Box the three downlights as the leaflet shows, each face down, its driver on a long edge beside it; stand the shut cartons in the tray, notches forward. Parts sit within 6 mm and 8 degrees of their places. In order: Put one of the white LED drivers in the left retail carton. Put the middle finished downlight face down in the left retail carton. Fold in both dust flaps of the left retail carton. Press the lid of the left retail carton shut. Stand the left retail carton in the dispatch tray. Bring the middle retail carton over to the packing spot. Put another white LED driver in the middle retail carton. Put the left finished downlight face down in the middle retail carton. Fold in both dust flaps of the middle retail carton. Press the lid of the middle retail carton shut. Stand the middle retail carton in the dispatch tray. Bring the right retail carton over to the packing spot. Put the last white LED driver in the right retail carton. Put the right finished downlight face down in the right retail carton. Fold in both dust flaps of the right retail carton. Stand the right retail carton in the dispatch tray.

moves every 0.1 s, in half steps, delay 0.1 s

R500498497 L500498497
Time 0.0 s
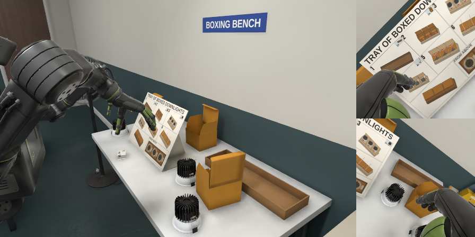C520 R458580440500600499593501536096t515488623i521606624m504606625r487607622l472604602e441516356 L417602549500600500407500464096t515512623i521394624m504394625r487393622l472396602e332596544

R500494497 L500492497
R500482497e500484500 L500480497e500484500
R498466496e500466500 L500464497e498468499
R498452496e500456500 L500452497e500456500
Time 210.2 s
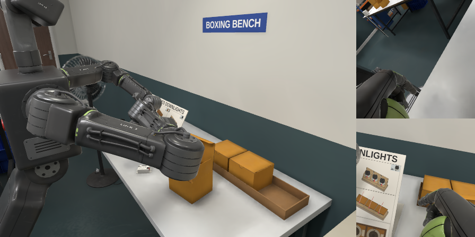C520 R476607471486584552594494535072t515488623i515606624m506544574r490540566l478539560e496572370 L439623505501600500600499505043t515493624i515414625m506456574r490460566l479461560e409544540

R419592535532530512500e446626554 L494490508
R422590532529526509500e435612550 L499496501
R425586533527524506500e428600546
R436568528521518503500
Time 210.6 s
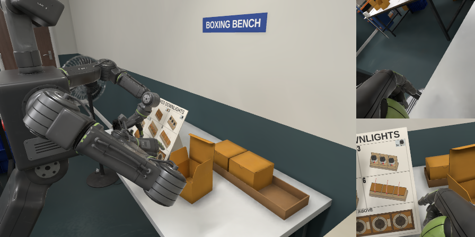C520 R461624479492571570599496516072t515488623i515606624m506544574r490540566l478539560e486592379 L439622507500600500600500505043t515493624i515414625m506456574r490460566l479461560e408544541

R454546520511510501500
R472526511506506500500
hold
hold
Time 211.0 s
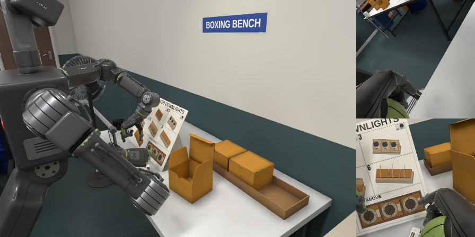C520 R452633483497565576600496508072t515488623i515606624m506544574r490540566l478539560e475605385 L439622507500600500600500505043t515493624i515414625m506456574r490460566l479461560e408543541

hold
R499498499
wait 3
L500498497
hold
hold
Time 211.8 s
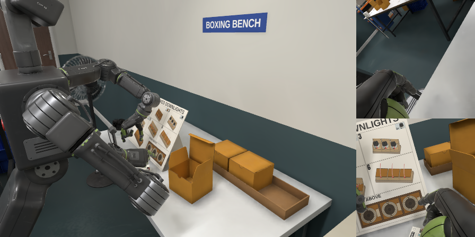C520 R453633483496565576600496508072t515488623i515606624m506544574r490540566l478539560e475605385 L439622507500600500600500505043t515493624i515414625m506456574r490460566l479461560e409544541

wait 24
R499500499t500512502i500487502
R500504500t500515502i500483502
R500510500i500485501
R500514497t500507500i500496500
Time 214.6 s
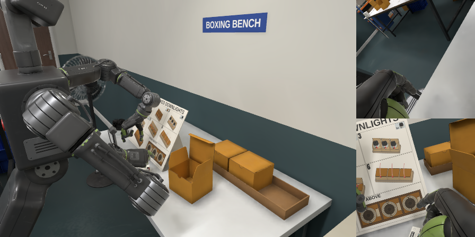C520 R453634483497565576600496508054t515499625i515591626m506544574r490540566l478539560e474605385 L439622507500600500600500505043t515493624i515414625m506456574r490460566l479461560e409544541

R500520497501500499500i500497500
R503526497t500502498e497502497
R501534499t500499500i500494500e497502497
R501540499t501513500i501483499m500500498r500500498l501501498e493506498
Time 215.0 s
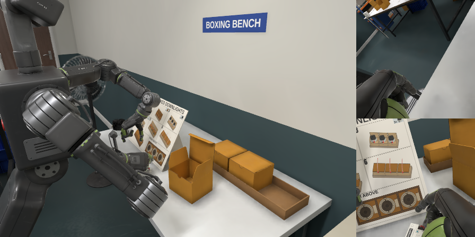C520 R453639483497565576600496508046t515505624i515587626m506544574r490540566l478539560e474606384 L439622507500600500600500505043t515493624i515414625m506456574r490460566l479461560e409544541

R499536499t500507500i500495500m500499500r501500500l501500499e490508498
R499528499t501521498i501486498m500499498r500500498l500500498e493506498
R499516499t499495500i499511500m500500501r500500501l500500501e496504501
R497510497i499511500l500500501e497502500
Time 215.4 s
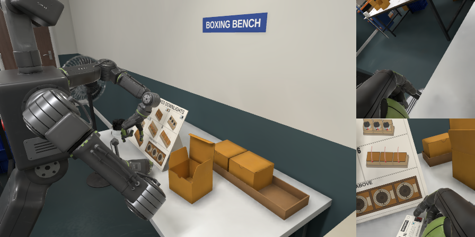C520 R453646483497564576600495508030t516515624i516577625m506543573r490540564l479539558e472607383 L439622507500600500600500505043t515493624i515414625m506456574r490460566l479461560e409544541

R499508499t499491500i499512500 L499498499
Rt500496500i500504500r500500501
R499498499i500499500
hold
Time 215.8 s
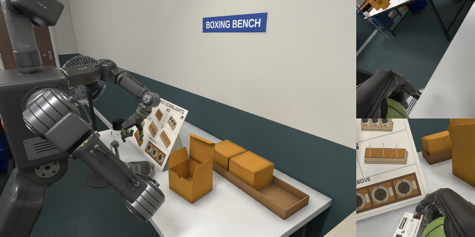C520 R453648483497565576600496508045t515506625i515588625m506544574r490540566l479539560e472608383 L439622507500600500600500505043t515493624i515414625m506456574r490460566l479461560e409544541

Rt500501500
hold
hold
R500498497
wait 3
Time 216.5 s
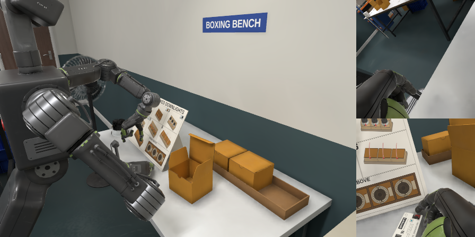C520 R453648483497565576600496508043t515507625i515587625m506544574r490540566l479539560e472607383 L439622507500600500600500505043t515493624i515414625m506456574r490460566l479461560e409544541

Rt500503500i500495500
hold
Ri500495500
Rt500503500i500495500
Ri500495500
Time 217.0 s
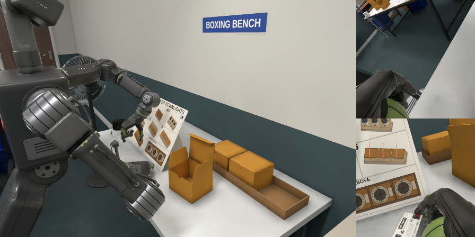C520 R453648483497565576600496508037t515510625i515580625m506544574r490540566l479539560e472607383 L439622507500600500600500505043t515493624i515414625m506456574r490460566l479461560e409544541

Rt500503500i500495500
Rt500503500i500495500
Rt500504500i500495500
Rt500502500i500497500
Rt501510499i501490498m500500498r500500498l500500498
Rt501517497i502483496m500500497r500500497l501500497
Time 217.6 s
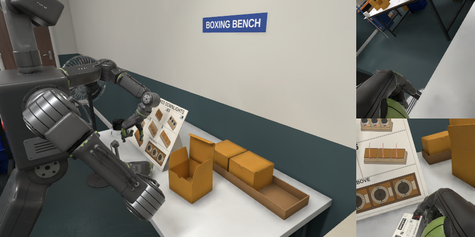C520 R453648483497565576600496508032t515513625i515576626m506544574r490540566l479539560e472607383 L439622507500600500600500505043t515493624i515414625m506456574r490460566l479461560e409544541

Rt501520497i502480496m500500497
R499494499t501522496i502479495m500500497r500500497l501501497
R499490499m500500497r500500497
R500478500t502522496m500500497l500500498
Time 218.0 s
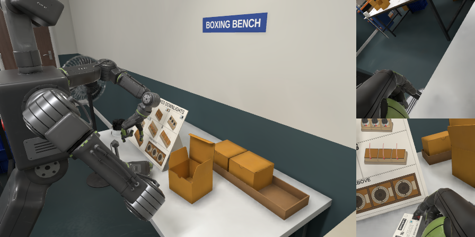C520 R453647483497565576600496508030t515514624i514574625m506544569r490540562l479540556e472607383 L439622507500600500600500505043t515493624i515414625m506456574r490460566l479461560e409544541

R501458501497498500500m500500497r500500497l500500498
R508434500486494499500e535470515
R520412498470486497500m500500497r500501497l500501498e555448529
R530400489456480493500e568428534
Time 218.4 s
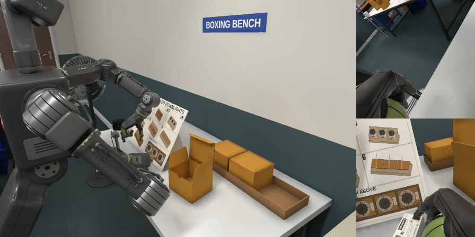C520 R455637483495570571599496512030t515514624i514574625m506544567r490540559l479540554e475605384 L439622506500600500600500505043t515493624i515414625m506456574r490460566l479461560e409544541

R540396475445474490500m500500497l500501498e573408534
R545398460437468487500m500501498r500501498e571394531
R548406449434468484500e561390523
R553420442436470479500e547396514
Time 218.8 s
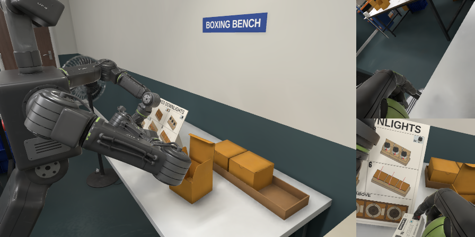C520 R465614474491595528593498536030t515514624i514574625m506545563r490542556l478541551e493580392 L439622507500600500600500505043t515493624i515414625m506456574r490460566l479461560e408544541

R557430438438470475500t501521496r499502499l500501499e540400502
R565444434438470472500e536380495
R572460433441472470500e529360487
R580478434444474467500e518376478
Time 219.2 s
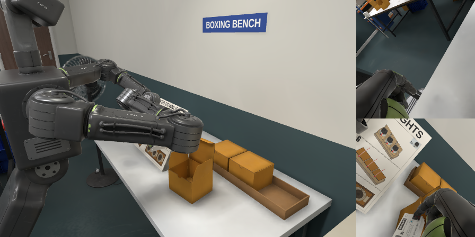C520 R480603458510598483583501556030t515514624i514574625m506545563r490543555l478542551e501554391 L439622506500600500600500505043t515493624i515414625m506456574r490460566l479461560e408544541

R586498437448476466500e507428475
R585520445458480468500e503474473
R583538458466482471500e501496477
R570542470476486479500
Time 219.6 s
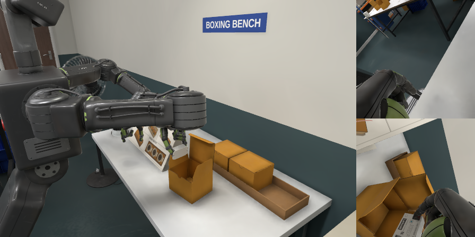C520 R500606445536583457573503568030t515514624i514574625m506545563r490543555l478542551e502545385 L439622506500600500600500505043t515493624i515414625m506456574r490460566l479461560e408543541

R549536483485492486500
R526522493493496493500
hold
R499498499500500497500t500521496
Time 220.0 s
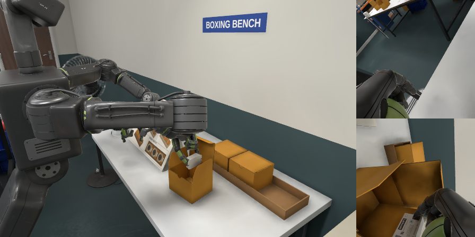C520 R507611443543577452571504571030t515514624i514574625m506545563r490543555l478542551e502547384 L439622506500600500600500505043t515493624i515414625m506456574r490460566l479461560e408544541

hold
hold
hold
hold
R496500501
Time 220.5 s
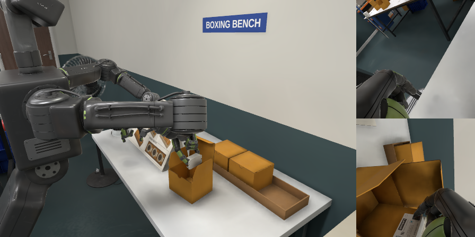C520 R507611443544576452571503571031t514514624i514574625m506545563r490543555l478542551e502547384 L439622506500600500600500505043t515493624i515414625m506456574r490460566l479461560e408544541

hold
hold
hold
R500506500
R503518500
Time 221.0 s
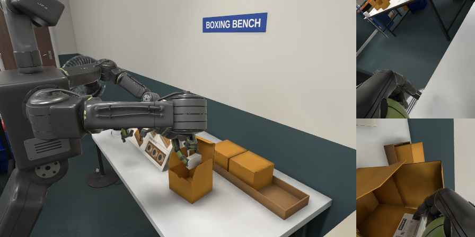C520 R507612443544576452571503571031t514514624i514574625m506545563r490543555l478542551e502547384 L439622506500600500600500505043t515493624i515414625m506456574r490460566l479461560e408544541

R506534500
R508546500
R508552500500502500500e498526510
R508554500e498522513
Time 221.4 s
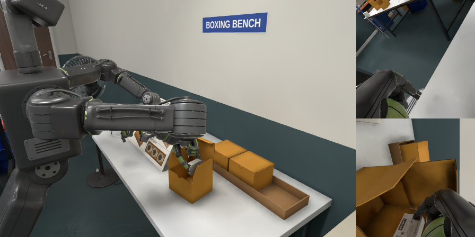C520 R509619443544576452571504571031t514514624i514574625m506545563r490543555l478542551e501551385 L439622506500600500600500505043t515493624i515414625m506456574r490460566l479461560e408544541

R510552499500500500500
R510552496
R510546496
R509544495
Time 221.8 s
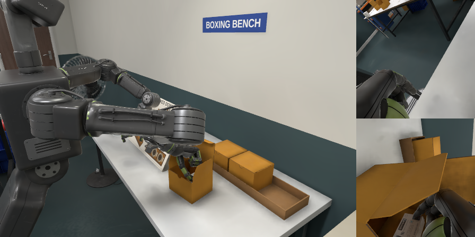C520 R511631443543576451571504570030t514514624i514574625m506545563r490543555l478542551e501557387 L439622506500600500600500505043t515493624i515414625m506456574r490460566l479461560e408544541

R507540496
R506534497
R503526497
R500520497 L497498500
